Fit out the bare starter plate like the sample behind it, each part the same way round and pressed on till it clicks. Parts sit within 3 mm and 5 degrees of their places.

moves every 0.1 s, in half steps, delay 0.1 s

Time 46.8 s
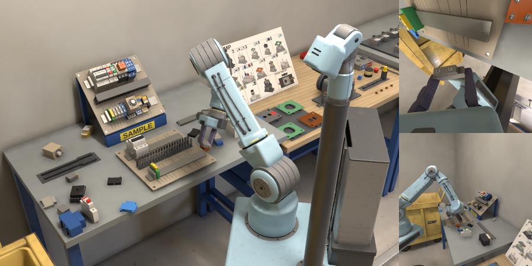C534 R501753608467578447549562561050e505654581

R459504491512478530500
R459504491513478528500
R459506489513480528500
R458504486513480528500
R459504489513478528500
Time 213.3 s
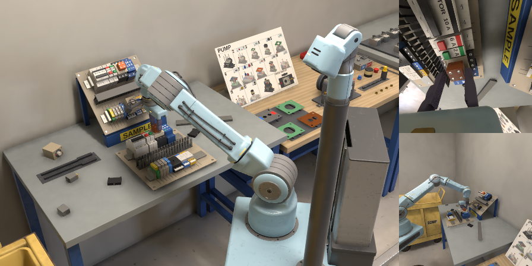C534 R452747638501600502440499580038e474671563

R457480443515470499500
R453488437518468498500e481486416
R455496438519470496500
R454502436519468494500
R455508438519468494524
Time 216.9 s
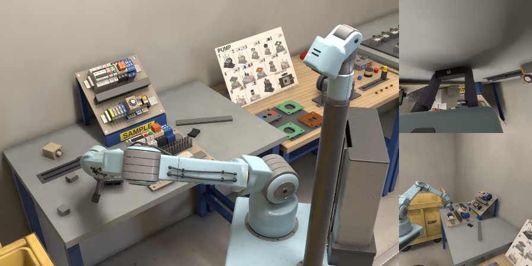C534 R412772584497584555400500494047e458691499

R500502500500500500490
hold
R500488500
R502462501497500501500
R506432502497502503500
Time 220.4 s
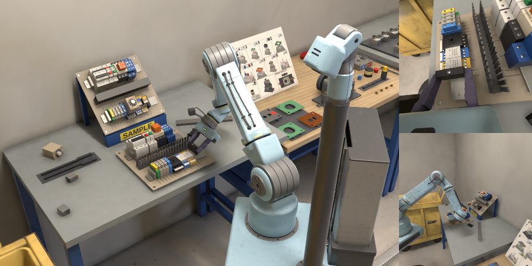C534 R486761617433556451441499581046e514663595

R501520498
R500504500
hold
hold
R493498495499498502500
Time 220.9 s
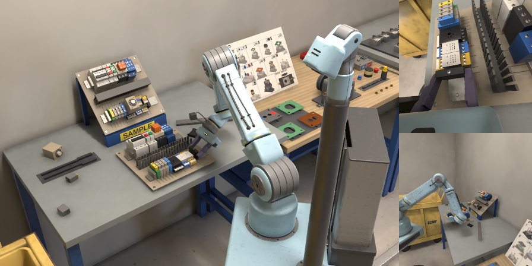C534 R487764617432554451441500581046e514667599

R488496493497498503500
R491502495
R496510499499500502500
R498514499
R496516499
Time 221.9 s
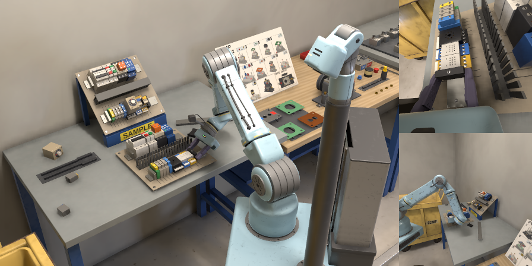C534 R485766616431551448440501580046e513669601

R500500504
R500496504
hold
hold
R500496504500500500511
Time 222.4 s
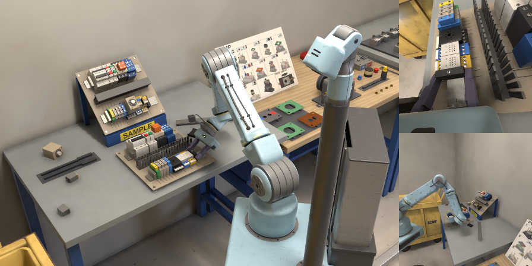C534 R485766616432553449440500580046e513669600

hold
hold
hold
R503490503
R510470514
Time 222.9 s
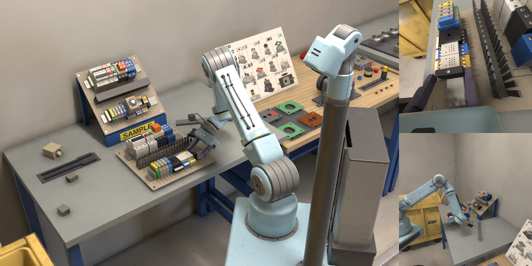C534 R485765616432553449440500580058e513668600

R504442519501504498500
R482420514501508496500
R452414508502512494500
R430422510503516493500e482448440
R413444510504522491500e468464443
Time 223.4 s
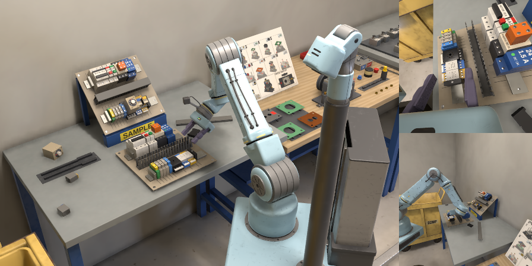C534 R479747620430556455447501585058e516657591

R398470510504526491500
R391490512505528493506
R387500515505530493500
R387504515505530493500
R390506514504530495500
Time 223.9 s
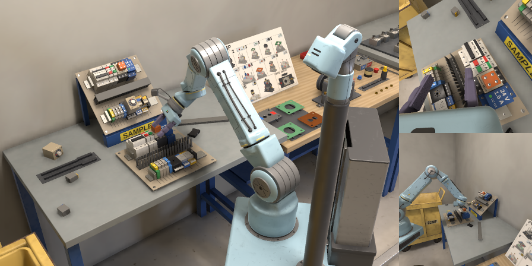C534 R450741623426563476469501595064e505652579

R390506514503530497500
R388504513503532499500
R387506515504532501500
R389504516504530501500
R389504516503530503500
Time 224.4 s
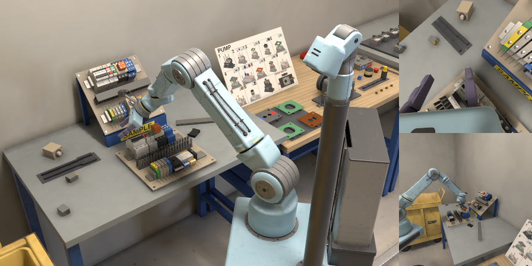C534 R420742627423564499497498600064e491657571

R387504515504532506500
R390506514504530506500
R390504514503530508500
R387504515505530510500
R387506515504528512500
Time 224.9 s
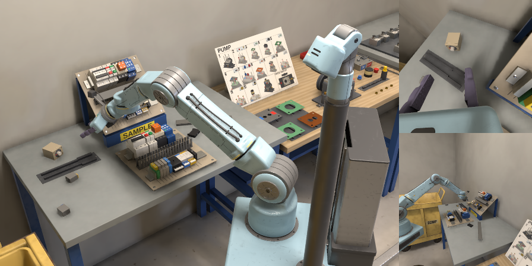C534 R389742630423559523526497597064e476669565

R396518514504526512500
R407534514504524512500
R421552511503520510500
R439564509503514508500
R454566508502510507500
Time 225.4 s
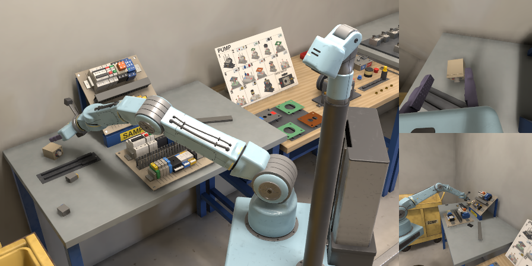C534 R364750632424550541546498589064e463691562

R465560508502508505500
R478544509502506505500
R489522502
R497506501500500500500
hold
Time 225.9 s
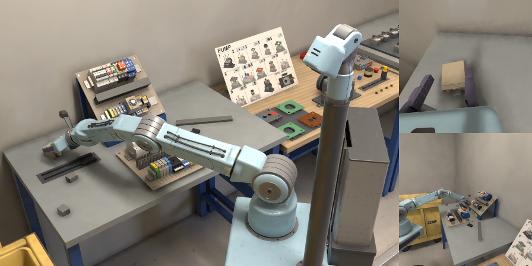C534 R358760633424547545551499586064e458709564

hold
hold
R495510507
R489520511
R487528512
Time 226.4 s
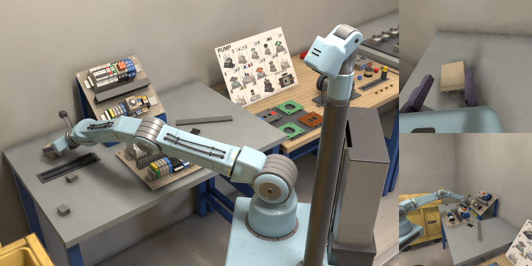C534 R357762634424547545551499586064e458711564

R486524508
R489516502
R493508497
hold
hold
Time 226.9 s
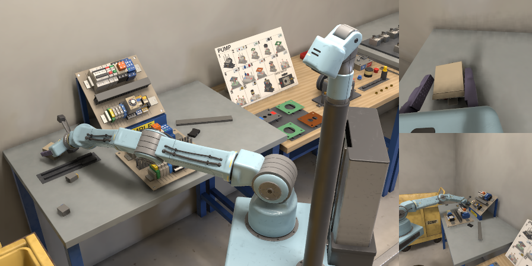C534 R354767635424547545550499586064e458723566

R500498500500500500460
R500498500500500500460
R500500500500500500460
R500500500500500500460
R500500500500500500490
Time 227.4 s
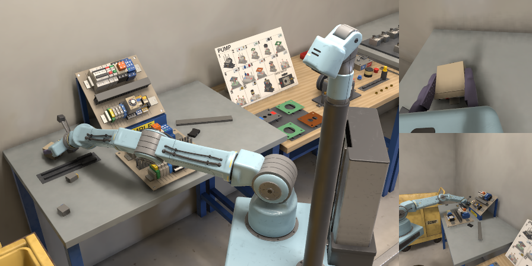C534 R354766635424547545551499586049e458723566

R500500500500500500490
R502498501500500500490
R512482496498504499500
R526468488497510497500
R541468475495516496500
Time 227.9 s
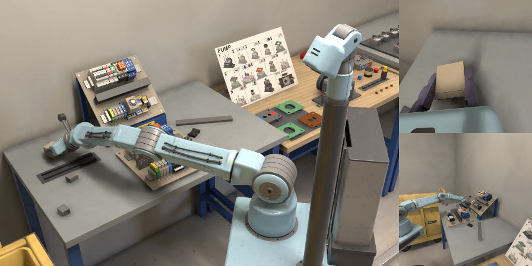C534 R356764634425547546552500585049e457720565

R553484467494522493500
R562492461492526493500
R571492459494530493500e490434408
R585490457496534494500
R596490455496540494500
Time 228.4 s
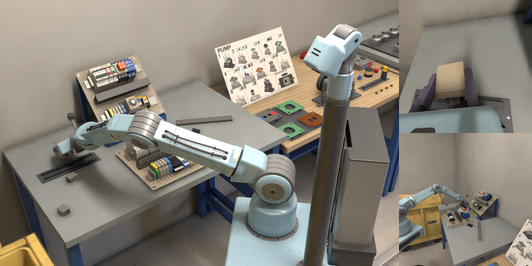C534 R371760626439554558570501572049e456697550

R592490454500540496500
R586498460501538498500
R583498455503538499500
R588498454504538500500
R586504458506538500500e508490428
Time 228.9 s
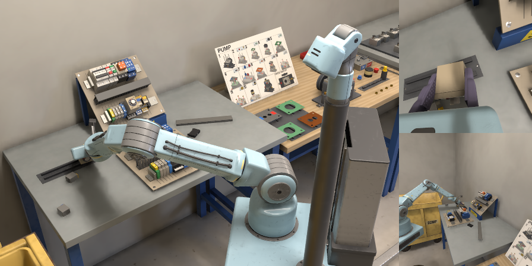C534 R395758614464555575590499543049e457686523

R583508456509536504500e505502429
R577510461511534504500e503514430
R566516467512528502500e499524440
R550522474510522502500e498528454
R526526486506512502500
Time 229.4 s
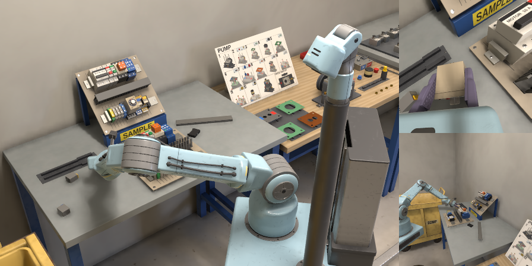C534 R415761603487548587599499515049e458688504

R508526497
R500520500
R498510499
R498504499
hold
hold
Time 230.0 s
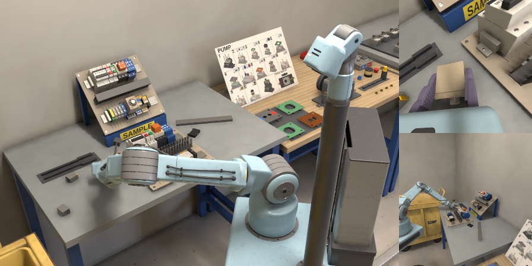C534 R418766602489546588599500512049e457693501

R500504500500500500511
hold
hold
hold
R500494496
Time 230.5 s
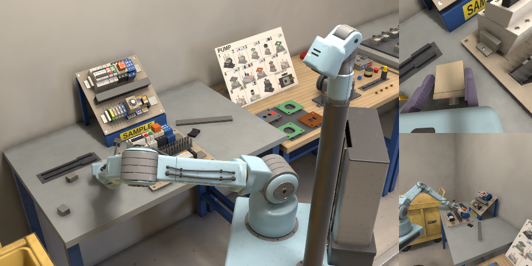C534 R418766602489546588599500512060e457694501

R505478487
R508462479
R508460479498500499500
R504466482494500500504
R503476486492500499500
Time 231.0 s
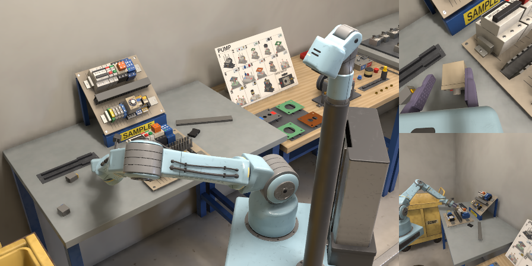C534 R419759598489547587599500512060e460687499

R503490486489500500500
R502512484487498499500
R501524485489498500500
R501516492494500500500
hold
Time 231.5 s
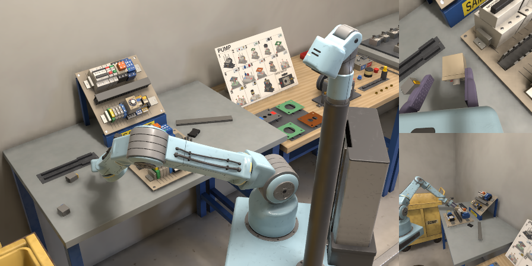C534 R420760594489555582599501513064e463678502

R500500500
hold
hold
hold
R499516508498500499500
R496532516
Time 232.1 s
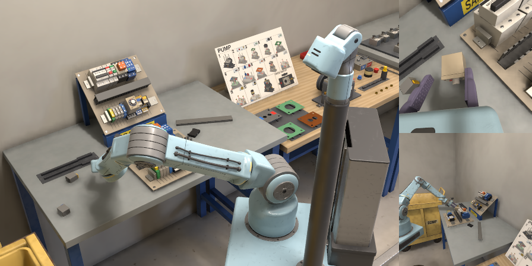C534 R420760594489556582599501513064e463678502

R497538520498502499500
R497534518498502499500
R497532518
R497528514
R497516507
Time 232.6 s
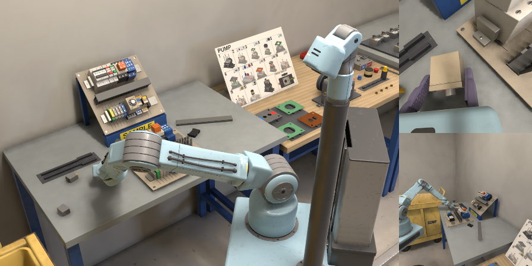C534 R419770599490557581599500512064e459685507

R495504502
hold
R498500499
hold
R500500500498500499460
R500500500498500499460
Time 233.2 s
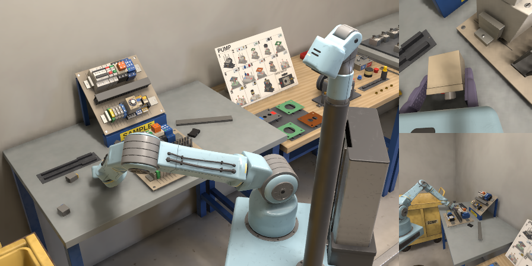C534 R418771600490557581599500512064e458687508

R500500500500500500460
R500500500500500500460
R500500500500500500490
R500500500500500500490
R503486499499500502490
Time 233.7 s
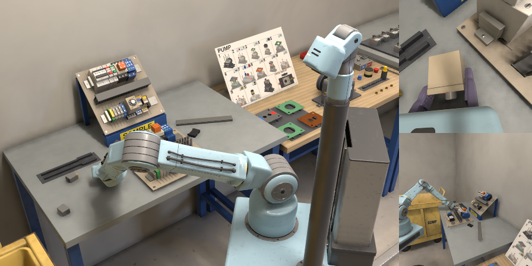C534 R418771600490558581599500512049e458687508

R509462499493502506500
R520444499487504512500
R531444497478508517500
R538450495473510522500
R540458496470510523500
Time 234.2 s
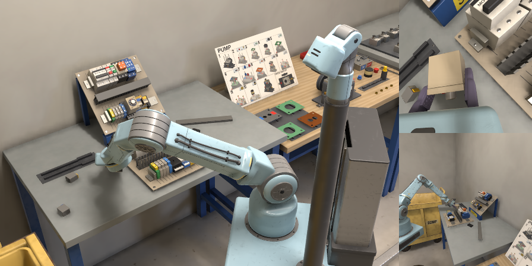C534 R423760599487566574599511507049e464673512

R540468496468510522500
R539476493469512520500
R541480494469514520500
R541484494469514520500
R540486496470514518500
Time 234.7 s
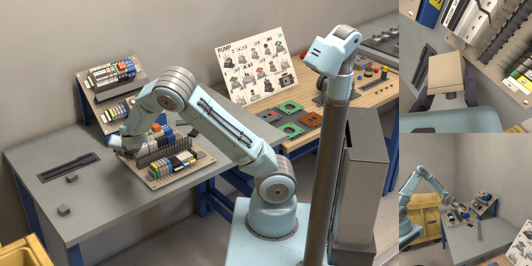C534 R434753598479582554595531490049e481651529

R538490495468512518500
R538490495468512516500e574466577
R537488497471514515500e568474564
R533490493472514513500e567480562
R534492496472512511500e565484561
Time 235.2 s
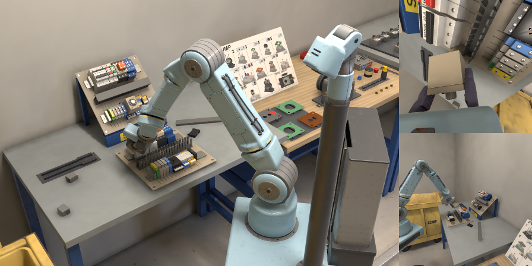C534 R444750597472590532587538468049e500641549

R534492496472512511500e565488559
R536492496470514510500e566492557
R536494496470514510500e564498552
R536496494468514511500e564500550
R539496493466514511500e563504549
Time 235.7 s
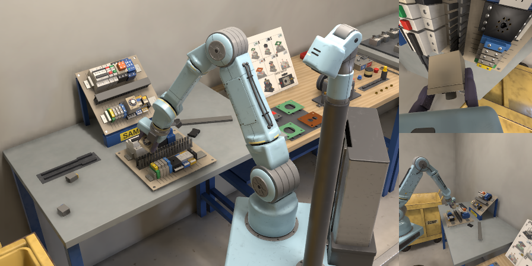C534 R454748596465593511578535448049e517638564

R541498494465516508500e564508550
R541500494465516508500e564514552
R541504494463514507500
R540506496464514506500
R540508496464514504500
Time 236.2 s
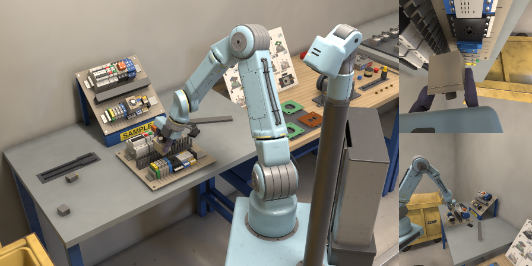C534 R465748594458590485567519428049e534640577

R539508493464514504500
R532516495471512504500
R519526496480508501500
R508524497489504500500
R503512497
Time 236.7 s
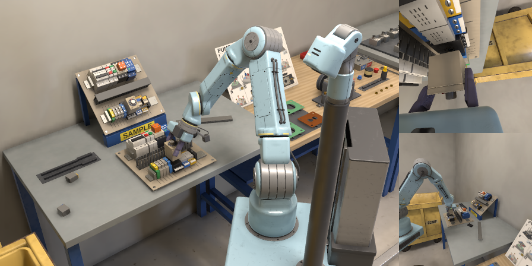C534 R473752593454582467558501419049e545647589

R503502499
R500500500500500500500
hold
hold
hold
R496502499
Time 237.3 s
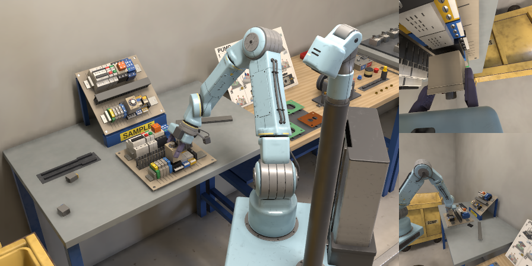C534 R473753593453582467558500419049e546648590

R493504497
R494506498
R497508501
R499506504
R498504506
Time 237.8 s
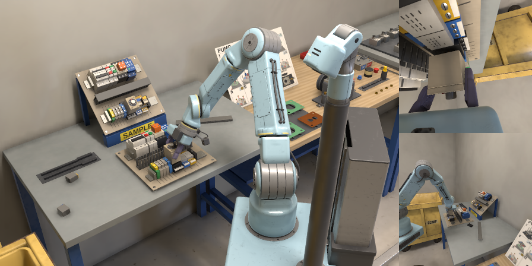C534 R472754592453582467558500419049e545649591

R502504501
R507504494
R503504499498500499500
R497504507
R499504504
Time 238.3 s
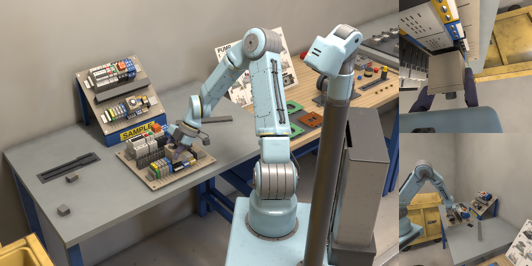C534 R472754592453582466558500419049e545649592

R503502497
R502500501
R497498507
R501498503
R505500498
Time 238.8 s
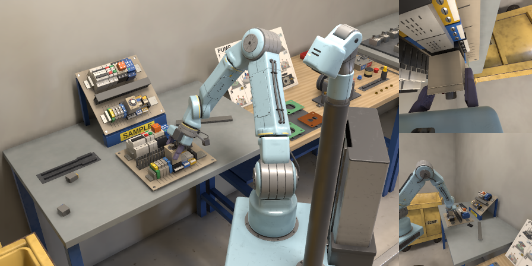C534 R472755592454582465558499419049e545650592

R503500503
R498500510
R498502506
R499506502
hold
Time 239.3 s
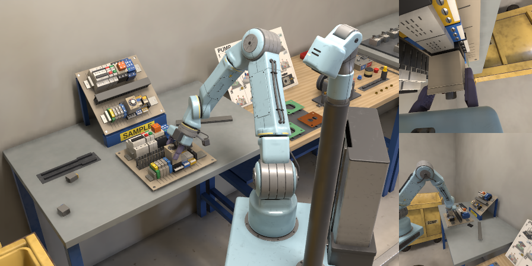C534 R472755592453582466559499419049e545650593

hold
hold
R500510500
R498518499504502501500
R496528499
R494536498499500497500
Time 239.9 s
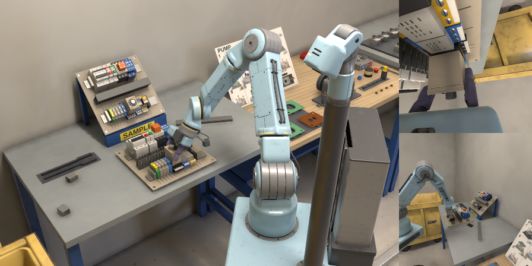C534 R472755592452582468558502419049e546650593

R493534497
R494532498
R498516499
R502500501
R502496501
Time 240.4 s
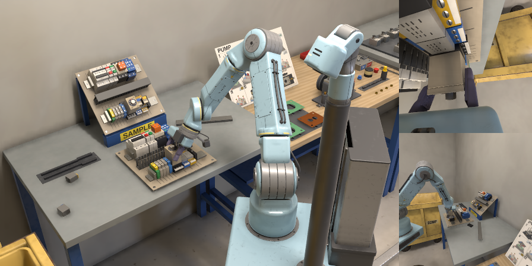C534 R472756592452582468558503419049e546651593

hold
hold
R502498501501500498511
hold
hold
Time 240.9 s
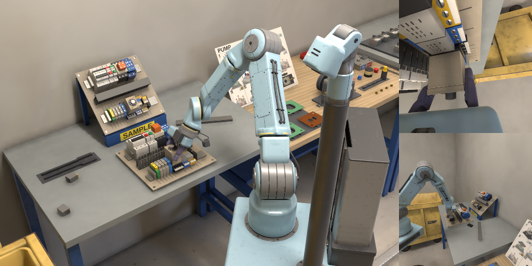C534 R472756592452582467558501419052e546650593

hold
R502496501
R508478501
R515456506500502500500
R519442518501506498500
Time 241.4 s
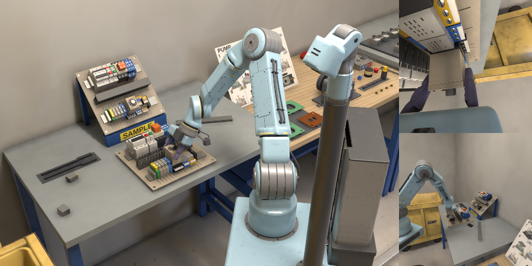C534 R473753593453582467558501419060e546648591

R521440534500514496500
R518458549500524494500
R515480561501532492500
R513496567502536490500
R513504567501536492497
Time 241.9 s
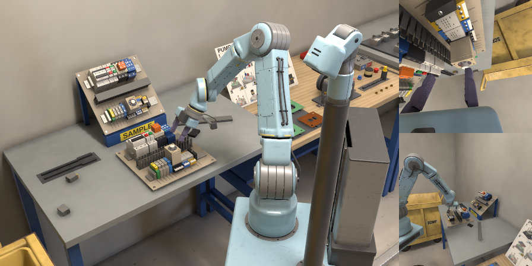C534 R478741603452584476543499410060e549640580

R512510569502538494500
R512516569502538494500
R513520567502538494500
R513524567503538497500
R514528570503538499500
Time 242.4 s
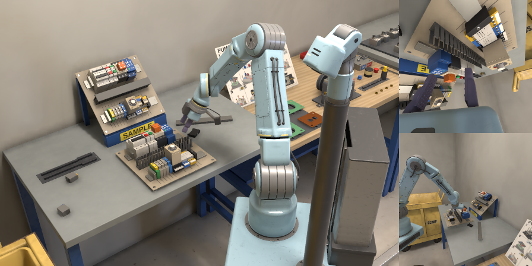C534 R482744621452588494509499400057e546642582

R516528566502536501500
R515534568503538503500
R513542567503538503500
R514552565502536505500
R512560560502534505500
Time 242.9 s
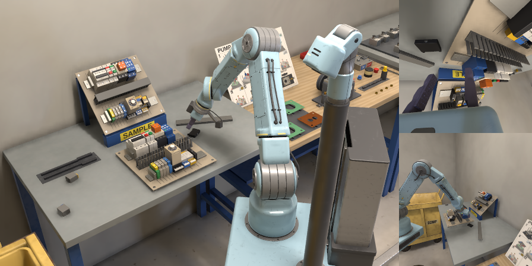C534 R485753640453587513474500404057e545648590

R512558547502526505500
R507550533503518503500
R504528519501510503500
hold
R500500500
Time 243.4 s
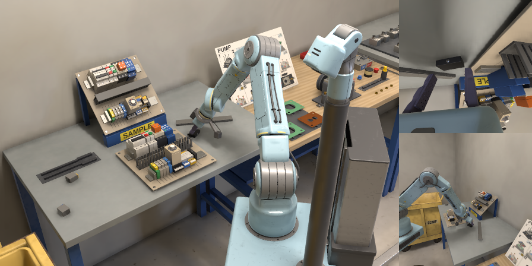C534 R488767651453585524454500411057e547659602

hold
hold
R497508501502502501500
R495518502
R494526504500502500500
